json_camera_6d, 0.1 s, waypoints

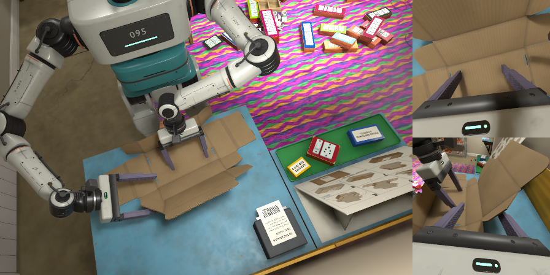R -160 175 837, 87 0 50, 25 86 -44, 101. L -63 82 974, 19 68 71, -94 34 -8, 120. Base. Camera 917, -9 -44 -89
{"right": {"position": [-0.160, 0.175, 0.837], "rotation": [0.427, -0.508, -0.748, 0.251, 0.861, -0.441], "gripper": 0.101}, "left": {"position": [-0.063, 0.082, 0.974], "rotation": [0.296, 0.647, -0.702, -0.936, 0.344, -0.078], "gripper": 0.120}, "base": [0.000, 0.000, 0.000]}

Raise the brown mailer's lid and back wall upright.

{"right": {"position": [-0.159, 0.153, 0.864], "rotation": [0.425, -0.520, -0.741, 0.321, 0.852, -0.413], "gripper": 0.100}, "left": {"position": [-0.061, 0.089, 0.984], "rotation": [0.273, 0.653, -0.706, -0.944, 0.323, -0.066], "gripper": 0.120}, "base": [0.000, 0.000, 0.000]}
